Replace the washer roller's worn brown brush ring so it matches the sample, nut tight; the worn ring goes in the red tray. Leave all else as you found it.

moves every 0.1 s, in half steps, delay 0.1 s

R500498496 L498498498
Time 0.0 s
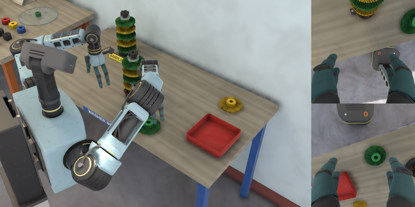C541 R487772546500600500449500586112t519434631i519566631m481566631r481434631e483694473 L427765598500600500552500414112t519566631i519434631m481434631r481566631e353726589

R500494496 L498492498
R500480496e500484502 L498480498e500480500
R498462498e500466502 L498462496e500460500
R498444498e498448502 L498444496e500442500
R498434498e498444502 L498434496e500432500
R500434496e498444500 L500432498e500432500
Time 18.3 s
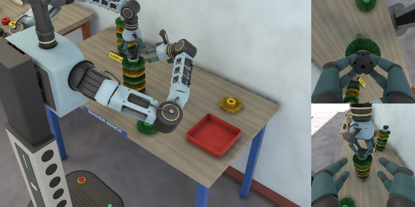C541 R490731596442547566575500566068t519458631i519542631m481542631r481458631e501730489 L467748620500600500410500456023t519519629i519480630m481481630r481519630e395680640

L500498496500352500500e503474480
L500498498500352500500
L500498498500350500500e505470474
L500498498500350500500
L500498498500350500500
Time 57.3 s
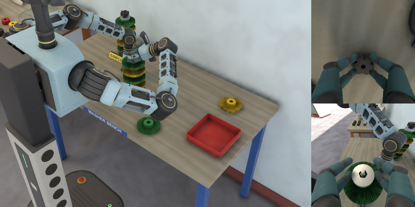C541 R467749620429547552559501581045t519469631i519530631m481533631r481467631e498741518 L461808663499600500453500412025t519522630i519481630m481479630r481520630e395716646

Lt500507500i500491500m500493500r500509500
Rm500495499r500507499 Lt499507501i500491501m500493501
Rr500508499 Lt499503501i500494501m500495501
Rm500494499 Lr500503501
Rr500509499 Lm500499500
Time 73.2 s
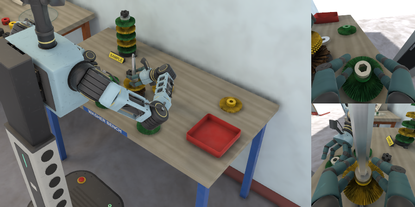C541 R467784620429547552559500581036t519474631i519526631m481528631r481472632e490753517 L432802607543547423412500452055t519536631i519464631m481466631r481535630e344735652

Rm500495499
Rm500494499
R498494498r500507498 L498494502
R498482498 L496486506
R498460498m500493498 L492468516
R500432498r500508498 L487446528
R500404498 L493432546t500497500i500505500m500505500r500495500
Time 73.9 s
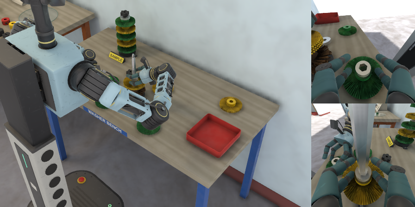C541 R467780620429547552559500581035t519474631i519525631m481528632r481472631e491751516 L431799609543547423412500452056t519536631i519464631m481465631r481536631e342732653

R498380498500500502500m500492498 L510430564500498498500t500486497i500521496m500521496r500479496
R498366498r500509498e532456505 L534440581t500495499i500508499m500508499r500492499
R498360498 L557452596500496500500t500483496i500524493m500523494r500476493e546486513
R500360498t500498500i500502500m500493498r500507498 L573460602500494500500t500505501i500492501m500491502r500508501
R500362498500500500500 L579464600500492500500i500490502
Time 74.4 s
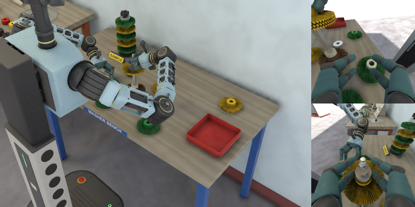C541 R467758620429547552559500580035t519474631i519525631m481528631r481473631e496745517 L435787622544547423413501451032t519526630i519478629m481478629r481523629e342728655

R504378494 L577472584500492500500t500510502r500514503
R514402490500504500500 L576482556500494500500
R539436483502508500500 L574500514
R569468474502514500500 L573514470
R595494463502518500500 L568526436502498500500
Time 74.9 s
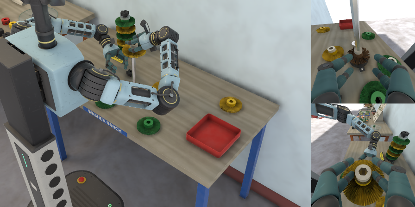C541 R471733619431547554562500579039t519473631i519527631m481527631r481472631e501735517 L453782638547546425415500447047t519532631i519469631m481468631r481531631e360730655

R613512457500524500500 L563534416
R617528456500526500500r500508498 L553534418
R609544459500526500500 L544530425
R593562465500526500500 L534524441
R575578472500526500500e491514452 L523518457500498500500
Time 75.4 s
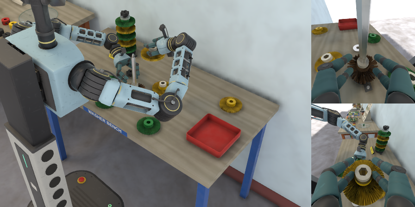C541 R494738611441547566574500567039t519473631i519527631m481528631r481473631e501736506 L465789623547547425415500447048t519532631i519468631m481468631r481531631e369736652

R561590476500524498500m500493499 L513512472t500490500i500505500m500505500r500490500
R553596480500524498500 L506506484500500498500
R549600481500522498500 Lt500495500i500505500m500505500r500495500
R547600483500524500500r500507499 Lt500497500i500505500m500505500r500496500
R545602483500522500500 Lt500498500i500505500m500505500
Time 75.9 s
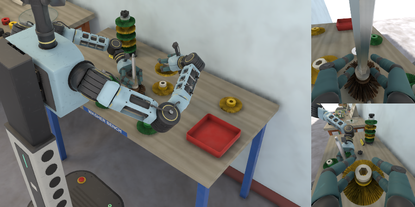C541 R507755607452547574584500554039t519473631i519527631m481528631r481473631e499740498 L468791618547547425415500447035t519524631i519472631m481472631r481524631e371737651

R545602481500524500500 Lt500499500i500501500m500501500r500499500
R543602481498522500500 Lt500494498i500509497m500510497r500490497
R541602483498522498500 Lt500488496i500519493m500521493r500479493
R534604487498518498500 Lt500484494i500525490m500527490r500474489
R524608491500514498500 Lt500490496i500516494m500523491r500477491
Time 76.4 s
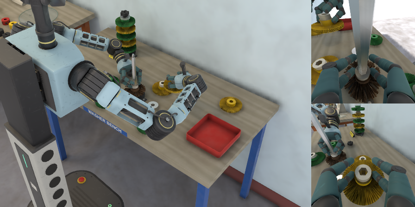C541 R518779604466547581592500539039t519473631i519527631m481528631r481472631e494748496 L468791618547547425415500447012t519515628i519486628m481476631r481522631e371737651

R514602492e481530527 Lt500510504i500488505m500502501r500500501
R504590496e485524530 L496498500i500483506
R498568498 Li500481506m500503500
R498548500m500492499 Li500492502
R498528500t500491500i500509500m500502500r500498500 Lt500501500i500499500r500497499
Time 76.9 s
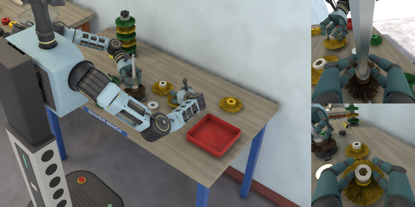C541 R521798603469546583594500535039t519473631i519527631m481528631r481472631e490752500 L468791618547547425415500447026t519521631i519479631m481476632r481524632e371737651

R498514500498502500500m500504500r500496500 Lm500505499
R498504498m500505500r500495500 Lr500496499
Rm500505500r500495500 Lm500505499
Rm500505500r500495500 Li500501500m500506499r500495499
Rr500496500
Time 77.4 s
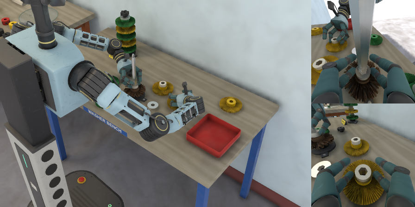C541 R521802603470547583594500534055t519464631i519535631m481532631r481468631e490753501 L468791618547547425415500447028t519522631i519477631m481476632r481524632e371737651

hold
Lm500507498r500494498
Rm500501500
R498498500 Lr500493498
Lm500508498
R498498502
Lr500493498
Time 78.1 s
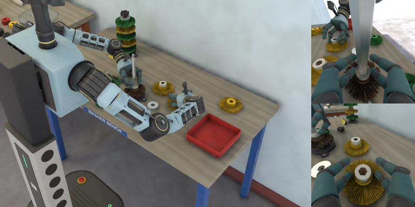C541 R521802603470547583594500534056t519464631i519536631m481536631r481465631e490753501 L468791618547547425415500447027t519522631i519478631m481477632r481524631e371737651

Lr500492498
Lm500509497
hold
Lr500491498
R498496498 L498496500m500510497
R498488494 L498488500
R500474486 L498474500
R505454474500498500500 L498448498r500490498
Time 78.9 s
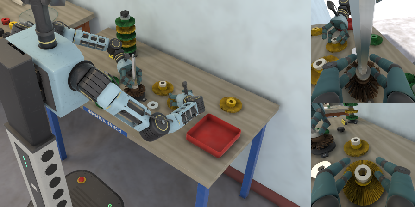C541 R521801603470547583594500534056t519464631i519536631m481536631r481465631e490753501 L468791619547547425415500447027t519522631i519478631m481477631r481523631e371737651

R503436466500494502500 L498422498m500510497
R485432472500484500500 L498394498m500511497e485450524
R461440483500474500500 L498374500500500500500r500489497e483440525
R436456498502462500500 L498364500e485436524
R422470508502456500500 L496360500e487440520
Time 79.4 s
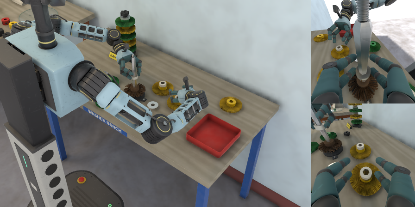C541 R519790598464547580591500540056t519464631i519536631m481536631r481464631e492749494 L468774618548547426416501446027t519522631i519478631m481477631r481523631e368729655

R413478517502452500500 L498362500m500512497r500488497e490440516
R409482519500450500500 L498364500t500502500i500498500m500510497r500490497
R401486527500450500500 L494376502
R393492537500454500500 L490394512498500500500
R384506550500464500500 L477426529
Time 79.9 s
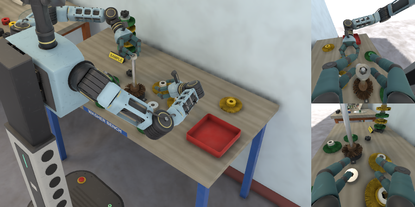C541 R501785600440547564573500568056t519464631i519536631m481536631r481464631e493749501 L468746619548547426416501446030t519523631i519477631m481477631r481523631e365717658

R382520562500474500500 L464454553
R390530567e478522557 L447478580e462490505
R402534567500494500500e476520553 L437490598e456492503
R418532557 L435496600
R433528546 L441500588m500509498
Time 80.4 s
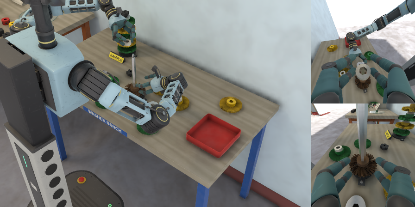C541 R478789613429547552559500581056t519464631i519536631m481536631r481464631e490753513 L460735631548547426416500446031t519524631i519476631m481477631r481523631e358713659

R451522533 L456502567
R465516523t500506500i500494500m500495500r500505500 L471500543
R480510513t500511500i500490500 L485500522r500491497
Rt500505500i500495500m500495500r500505500
Rt500505500i500495500m500495500r500505500 Lm500510497
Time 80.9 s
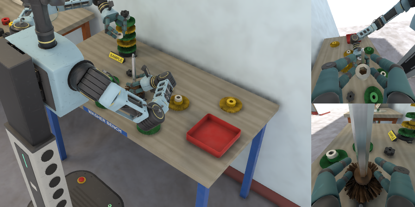C541 R467794620429547552559500581047t519469631i519532631m481533631r481467631e486756519 L451735645548546425416500446031t519524631i519476631m481476631r481523631e353713659

Rt500503500i500496500m500495500r500505500
Rt500501500i500498500m500499500r500501500
Rt500508498i500488497m500489498r500511498
Rt500514496i500479493m500480494r500521494 Lm500509497
Rt500515495i500478492m500477492r500523492
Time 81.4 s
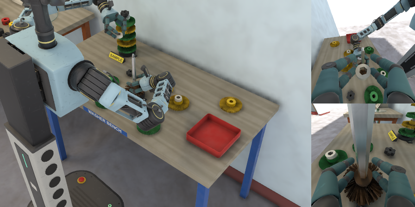C541 R467794621429547552559500581035t519474631i519526631m481528631r481471631e486756519 L451735645548547425416500446031t519524631i519476631m481477631r481523631e353713659

Rt500495501i500507502m500499500r500502500
R502498496r500502500
Ri500516505r500503500 L500500496
R502498496m500498500 Lr500492498
Rm500497500r500505499 L500500496
